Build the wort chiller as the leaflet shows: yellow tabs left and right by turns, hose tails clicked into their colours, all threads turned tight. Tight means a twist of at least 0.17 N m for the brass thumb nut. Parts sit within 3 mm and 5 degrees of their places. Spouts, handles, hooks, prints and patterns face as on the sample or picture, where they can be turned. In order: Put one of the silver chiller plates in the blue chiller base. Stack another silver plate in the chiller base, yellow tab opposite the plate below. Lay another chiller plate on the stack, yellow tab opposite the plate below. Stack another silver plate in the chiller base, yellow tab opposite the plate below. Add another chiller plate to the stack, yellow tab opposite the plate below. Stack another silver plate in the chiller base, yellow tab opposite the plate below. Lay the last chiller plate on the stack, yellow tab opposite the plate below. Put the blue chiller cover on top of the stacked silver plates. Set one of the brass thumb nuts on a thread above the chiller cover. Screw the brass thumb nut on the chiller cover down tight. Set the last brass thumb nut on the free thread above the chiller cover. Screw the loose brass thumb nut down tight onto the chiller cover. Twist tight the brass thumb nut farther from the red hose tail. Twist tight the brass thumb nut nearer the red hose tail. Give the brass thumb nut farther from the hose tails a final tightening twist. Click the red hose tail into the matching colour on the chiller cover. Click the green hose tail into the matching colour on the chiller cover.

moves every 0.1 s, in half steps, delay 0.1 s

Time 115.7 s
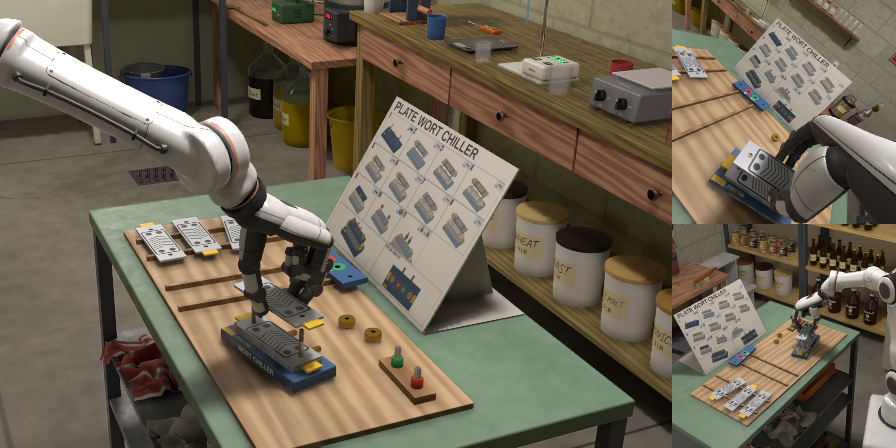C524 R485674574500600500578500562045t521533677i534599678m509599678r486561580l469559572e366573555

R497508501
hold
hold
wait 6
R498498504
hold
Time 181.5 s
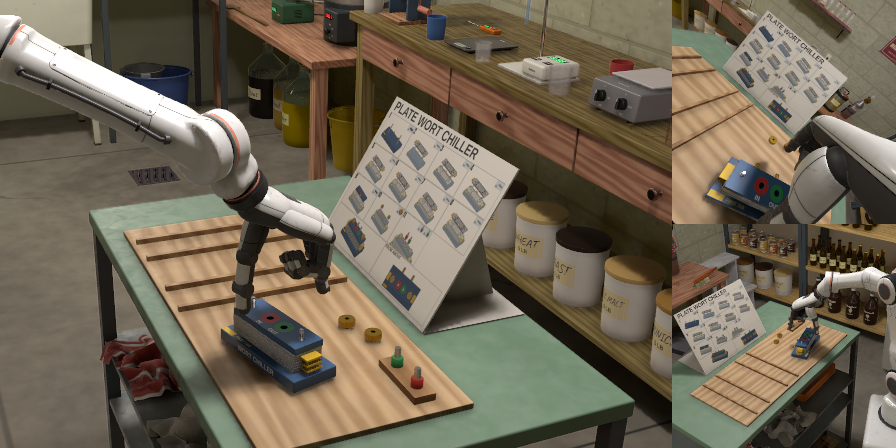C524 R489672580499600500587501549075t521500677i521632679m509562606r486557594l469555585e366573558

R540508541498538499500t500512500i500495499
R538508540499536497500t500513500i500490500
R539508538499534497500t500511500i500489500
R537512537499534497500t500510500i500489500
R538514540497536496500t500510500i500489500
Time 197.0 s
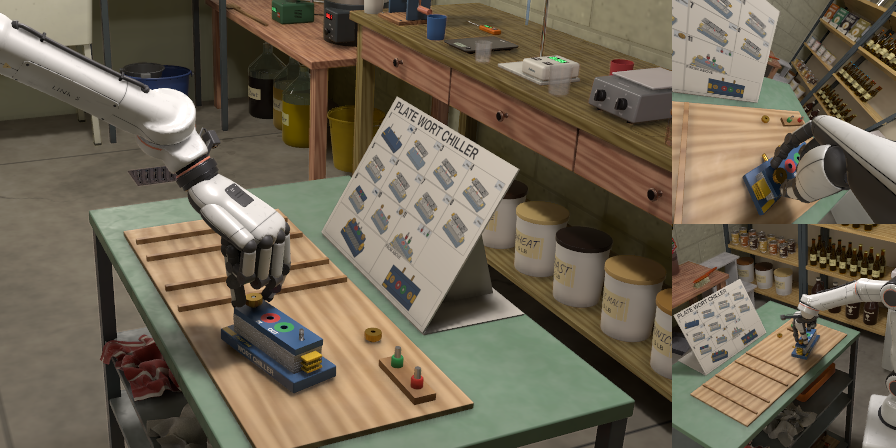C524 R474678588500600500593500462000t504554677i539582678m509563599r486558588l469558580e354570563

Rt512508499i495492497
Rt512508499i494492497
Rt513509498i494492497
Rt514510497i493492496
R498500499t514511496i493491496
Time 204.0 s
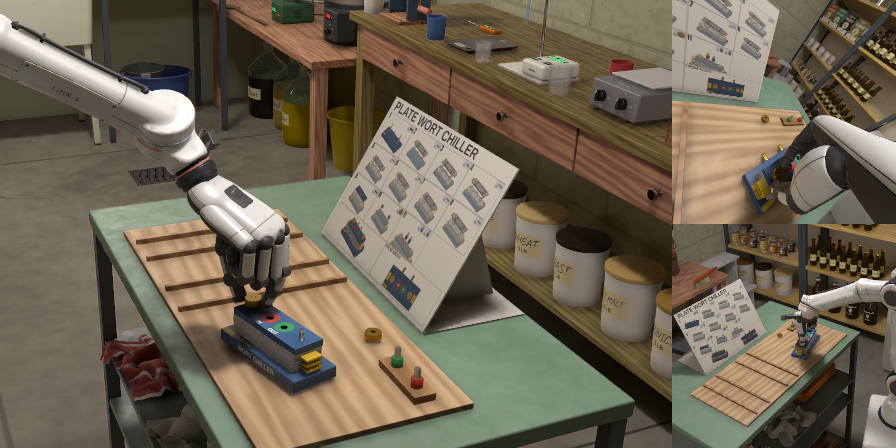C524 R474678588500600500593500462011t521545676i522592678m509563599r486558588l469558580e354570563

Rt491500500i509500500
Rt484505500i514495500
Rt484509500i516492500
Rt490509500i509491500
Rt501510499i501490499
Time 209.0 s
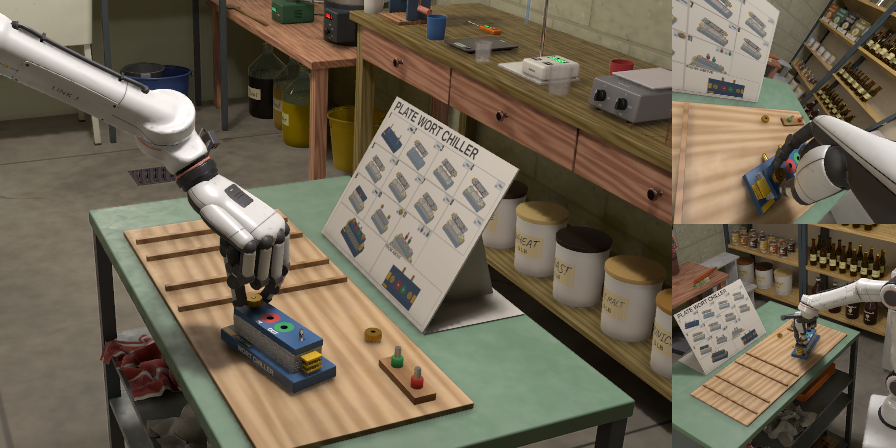C524 R474678588500600500593500462001t507551677i535584678m509563599r486558588l469558580e354570563

Rt514510497i493491496
Rt514511496i493490496
R498500499t514512496i494489496
Rt512514495i495488496
Rt510515495
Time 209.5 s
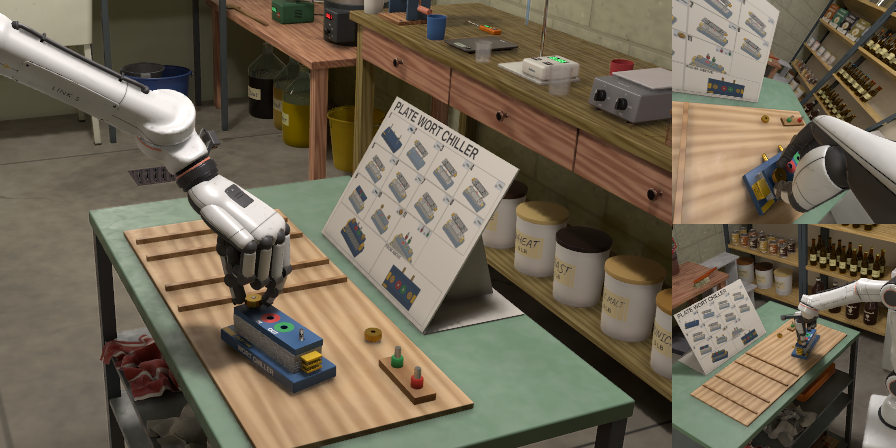C524 R474678588500600500593500462008t518546677i524589678m509563599r486558588l469558580e354570563

Rt502498499i499502500
Rt499496500i500505500
Rt497496500i502504500
Rt491499500i508502500
Rt485504500i514497500
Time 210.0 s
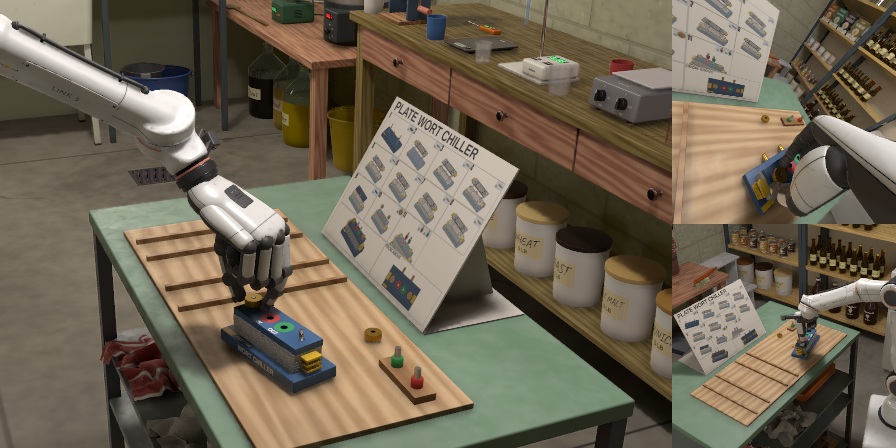C524 R474678588500600500593500462014t520543676i523594678m509563599r486558588l469558580e354570564

Rt483508500i516492500
Rt489510500i511491500
Rt498510499i502490499
Rt507512499i495488498
Rt511513498i493487496
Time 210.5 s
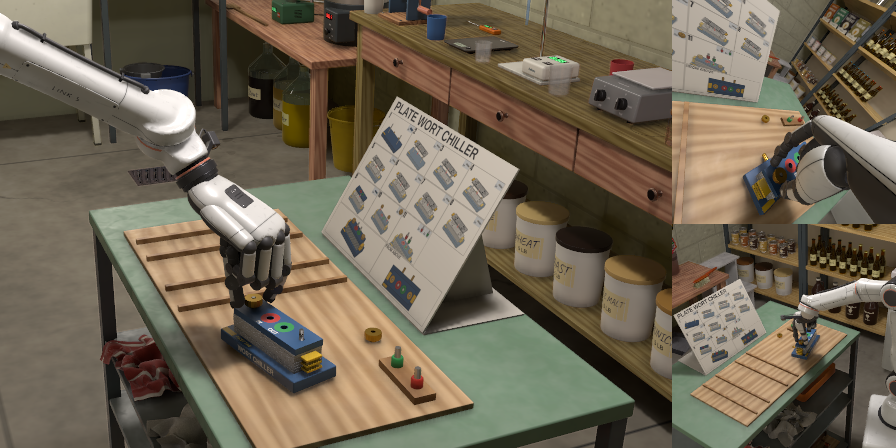C524 R474678588500600500593500462000t503553676i540583678m509563599r486558588l469558580e354570564

Rt512508499i495492497
Rt512508499i495492497
Rt512508499i494492497
Rt513509497i494492496
Rt513510497i493491496
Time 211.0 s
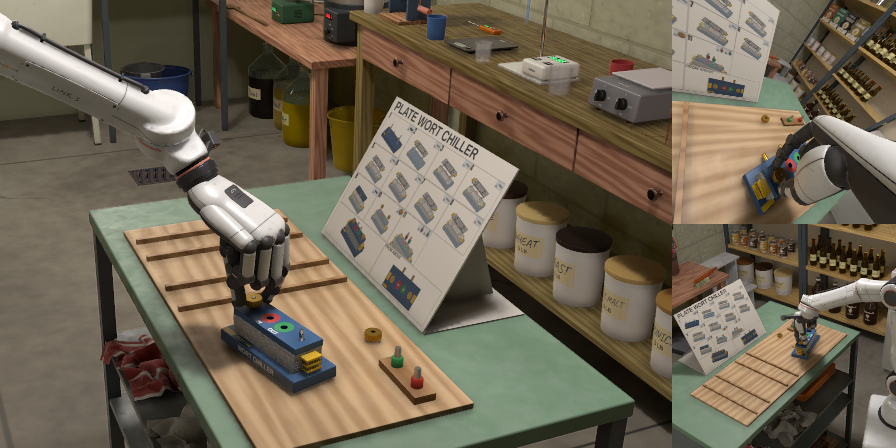C524 R474678588500600500593500462002t509550677i534585678m509563599r486558588l469558580e354570563

Rt513511496i493490496
Rt513512496i493489496
Rt512513495i495488496
Ri497487496
Rt502500500i497501500
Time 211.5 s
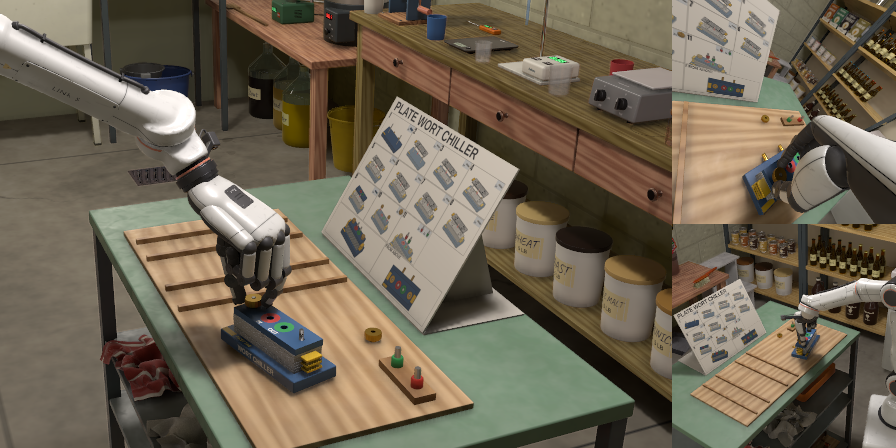C524 R474678588500600500593500462008t521546677i523589678m509563599r486558588l469558580e354570563

Rt501497500i499504500
Rt500496500i500505500
Rt495498499i505503499
Rt488502500i512499500
Rt483507500i516494500
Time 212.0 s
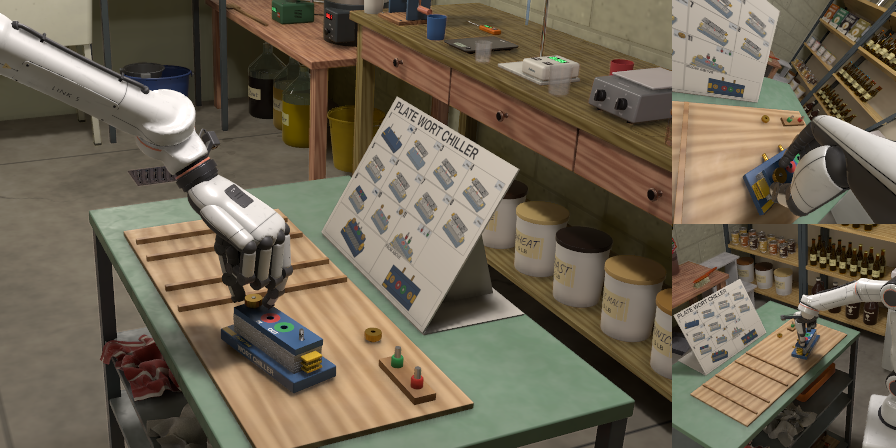C524 R474678588500600500593500462014t515543677i528594678m509563599r486558588l469558580e354570563

Rt485509500i513491500
Rt494510499i505491499
Rt504511499i498489498
Rt510513498i494487497
Rt512508500i494491498
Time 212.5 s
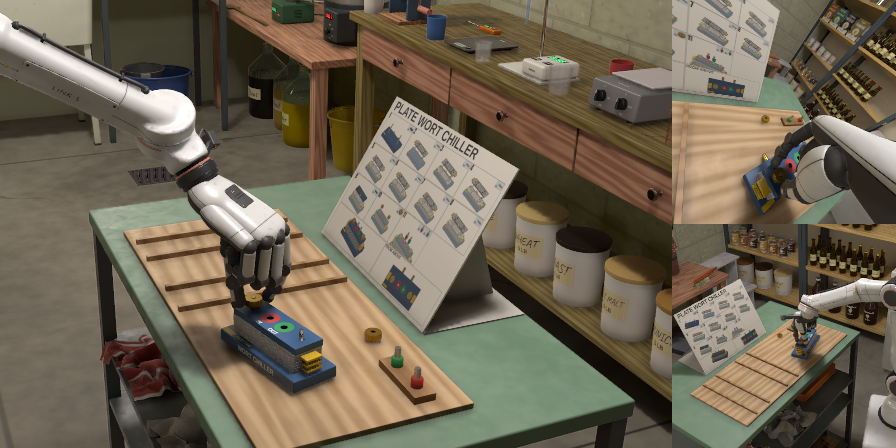C524 R474678588500600500593500462000t504554676i538582677m509563599r486558588l469558580e354570563

Rt512508499
Rt512508499i495492497
Rt512509497i494492496
Rt513509497i493492496
Rt514510496i493491496
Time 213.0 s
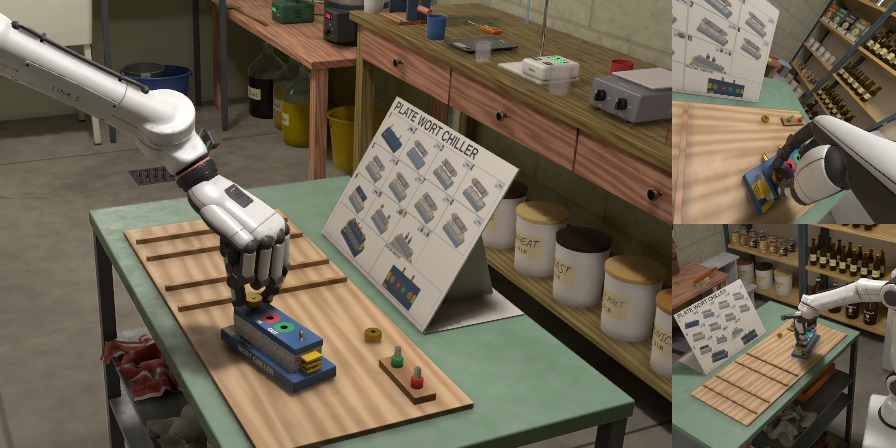C524 R474678588500600500593500462003t510550677i532586678m509563599r486558588l469558580e354570563

Rt514511496i494490496
Rt513513496i495488496
Ri496487496
Rt504500500i496501500
Rt502498499i498503500
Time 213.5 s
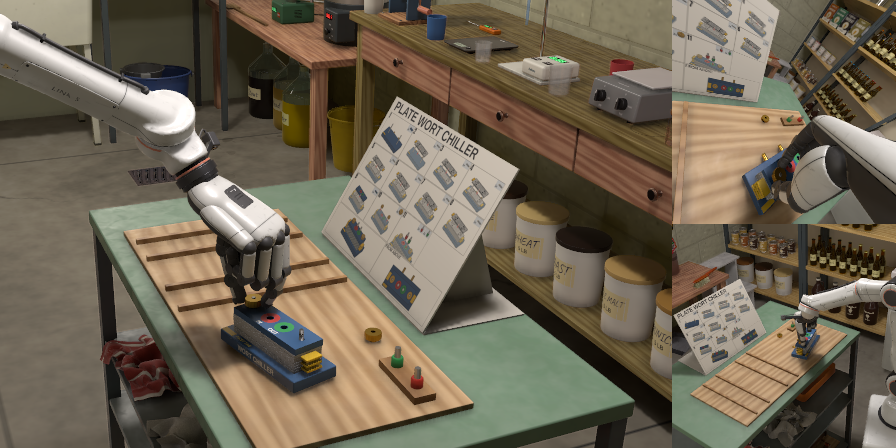C524 R474678588500600500593500462009t520546677i523590678m509563599r486558588l469558580e354570563

Rt501496499i500505499
Rt498498499i503503499
Rt491500500i509500500
Rt484505500i514495500
Rt484509500i515492500
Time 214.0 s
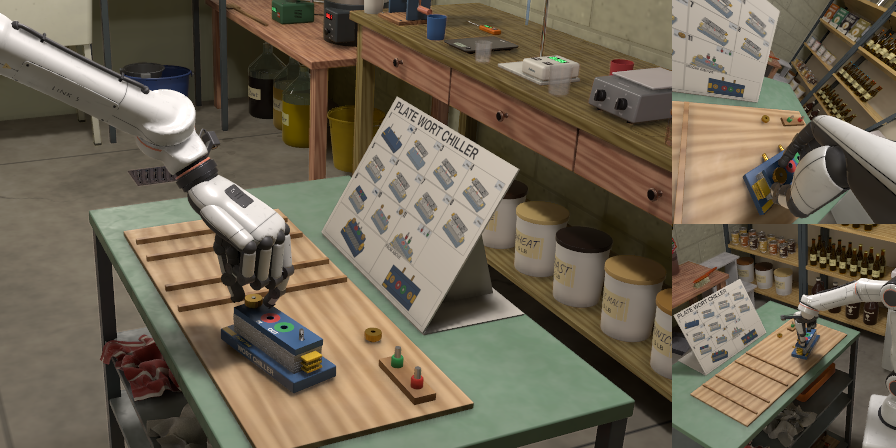C524 R474678588500600500593500462014t515543676i529593678m509563599r486558588l469558580e354570564

Rt490509500i509491500
Rt500511499i501490499
Rt508512499i495488498
Rt511513498i494488496
Rt512508500i495492498
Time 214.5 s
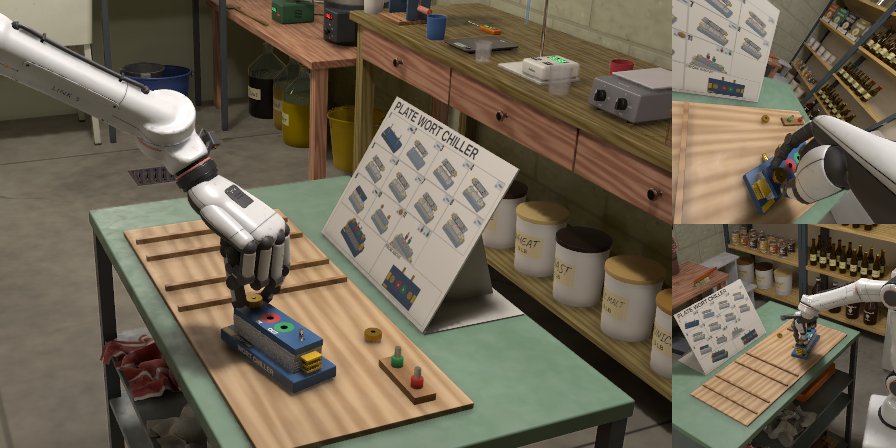C524 R474678588500600500593500462000t504554676i538582678m509563599r486558588l469558580e354570563

Rt512507499i495492497
Rt513507499i494493497
Rt513508497i493492496
Rt514510497i493491496
Rt514511496i493490496
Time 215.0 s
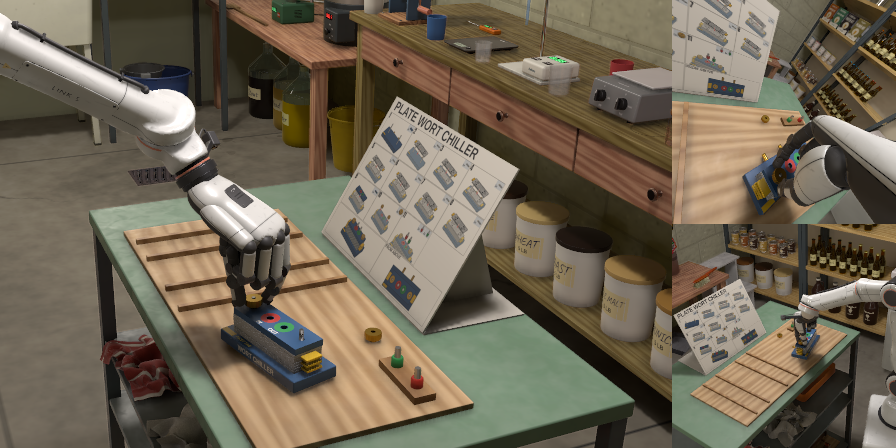C524 R474678588500600500593500462005t511549677i531587678m509563599r486558588l469558580e354570563

Rt513512496i494489496
Rt512514496i495488496
Rt510515495i497487496
Rt503499499i497502499
Rt500496499i499504500
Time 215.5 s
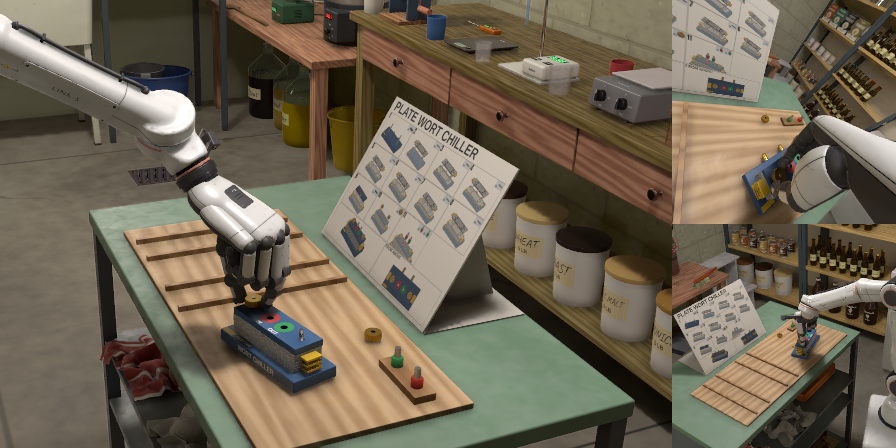C524 R474678588500600500593500462009t522546677i522590678m509563599r486558588l469558580e354570563

Rt498496500i501504500
Rt493498500i507502500
R498500499t486503500i513498500
Rt483508500i516493500
Rt487510500i512491500
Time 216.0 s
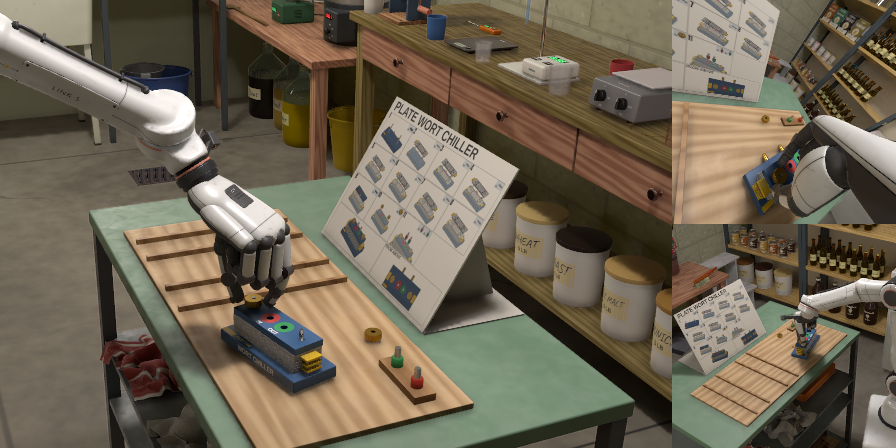C524 R474678588500600500593500462010t508545677i535591678m509563599r486558588l469558580e354570564

Rt496510499i504491499
Rt506512499i497489498
Rt511513498i494487496
Rt512508500i494491498
Rt512508499
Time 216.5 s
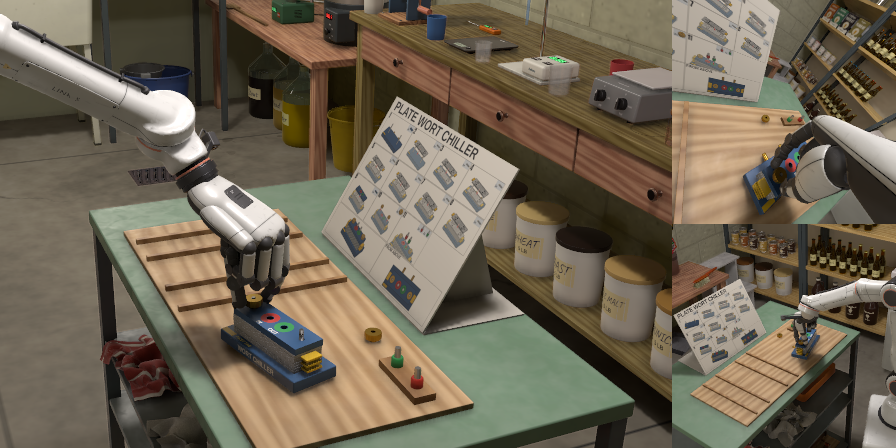C524 R474678588500600500593500462000t504554676i538582678m509563599r486558588l469558580e354570564

Rt512508499i494492497
Rt513509498i494491496
Rt513510497i493491496
Rt514511496i493490496
Rt513512495i493489495
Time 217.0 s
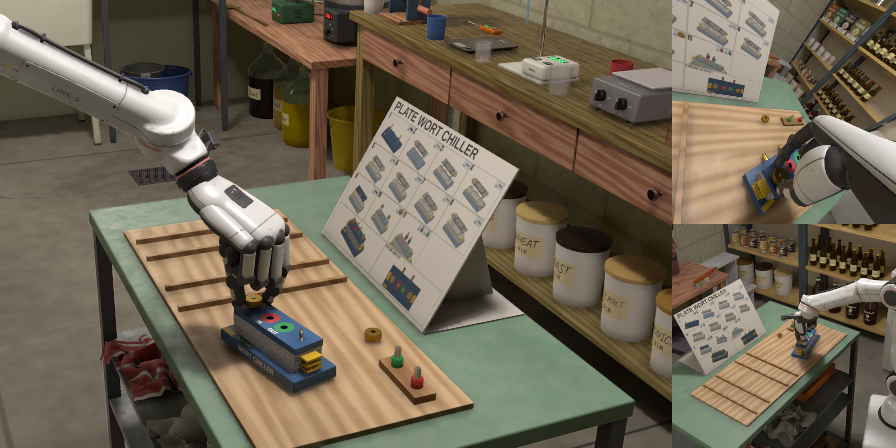C524 R474678588500600500593500462005t512549677i531587679m509563599r486558588l469558580e354570563

Rt512513495i495488495
Rt510514495i496487496
Rt503500500i497501500
Rt501497500i499504500
Rt500496500i500505500
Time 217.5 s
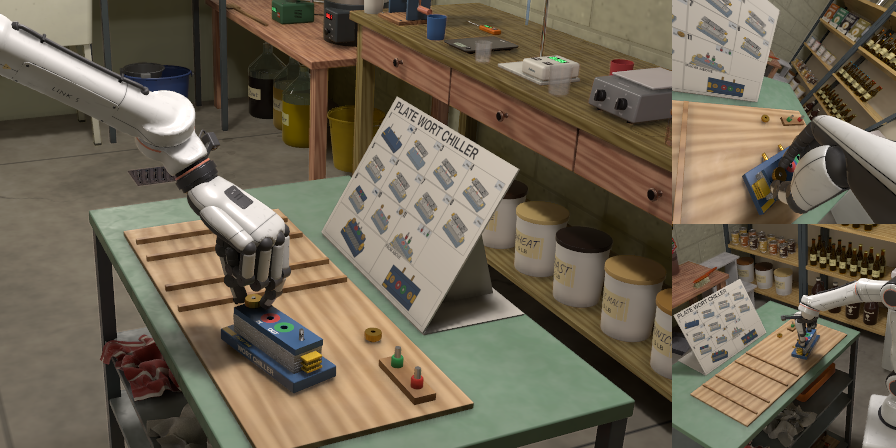C524 R474678588500600500593500462010t521546677i522591678m509563599r486558588l469558580e354570563

Rt496497499i504503499
Rt489501500i510499500
Rt483506500i515494500
Rt484509500i514491500
Rt492509499i507491499
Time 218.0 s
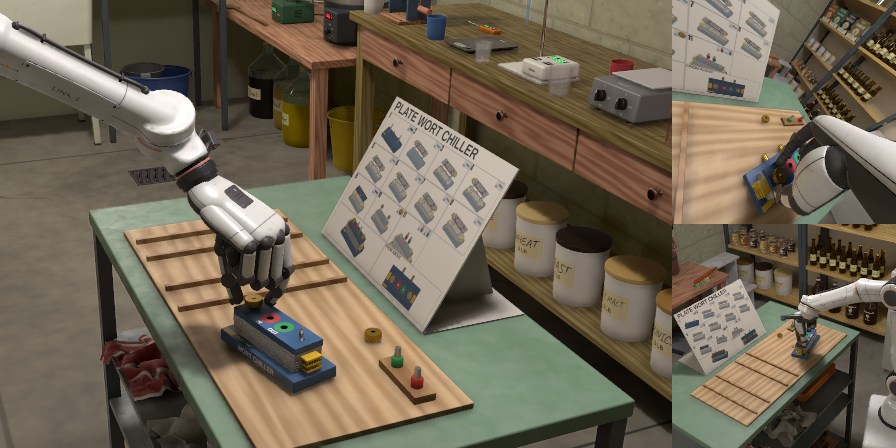C524 R474678588500600500593500462009t507546677i536590678m509563599r486558588l469558580e354570564

Rt503511499i500490499
Rt510513498i495488497
Rt511512499i494488497
Rt512508499i495492497
Rt512507499i494492497
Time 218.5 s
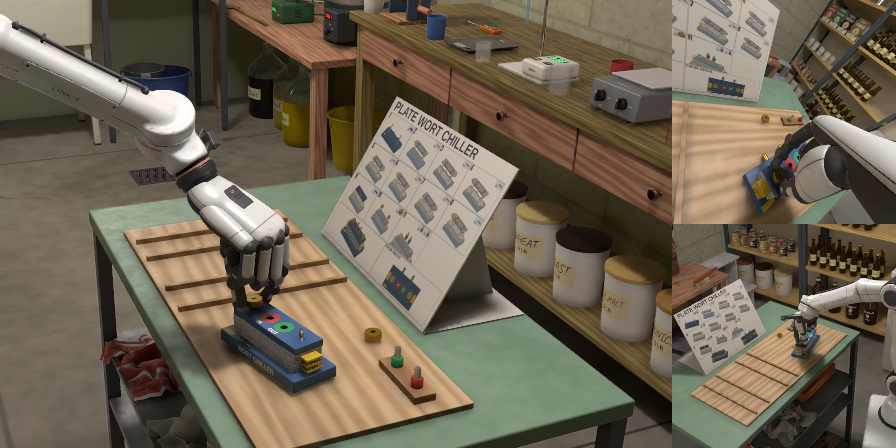C524 R474678588500600500593500462000t504554676i538582678m509563599r486558588l469558580e354570563

Rt513508498i494492497
Rt513509497i493492496
Rt514510497i493491496
Rt514511496i493490496
Rt513512496i494489496
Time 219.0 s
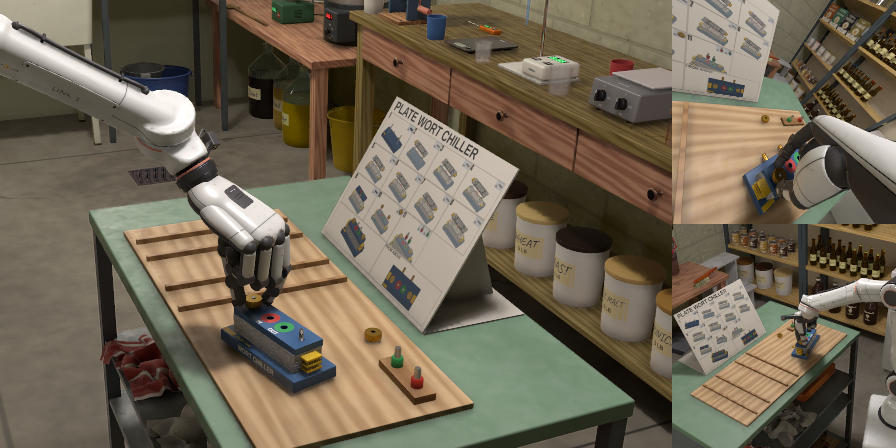C524 R474678588500600500593500462006t514548677i529588678m509563599r486558588l469558580e354570563

Rt511514495i495488496
hold
Rt502498500i498502500
Rt501496500i500505500
Rt498496500i502504500
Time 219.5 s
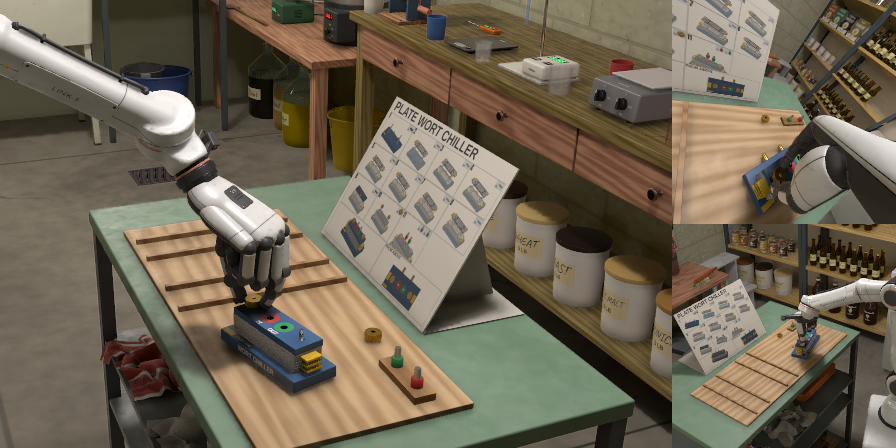C524 R474678588500600500593500462011t521545677i522591678m509563599r486558588l469558580e354570563

Rt492499500i508501500
Rt485504500i513496500
Rt483509500i515492500
Rt489510499i511491499
Rt499510499i503491499
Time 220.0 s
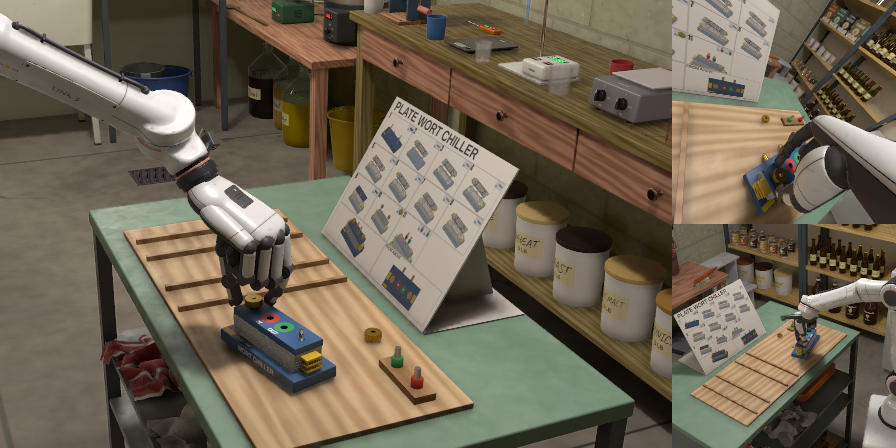C524 R474678588500600500593500462006t504548677i538588678m509563599r486558588l469558580e354570564

Rt507512499i496489498
Rt511513499i493487497
Rt512508499i495492497
R500500500i495492497
Rt513507498i495492496
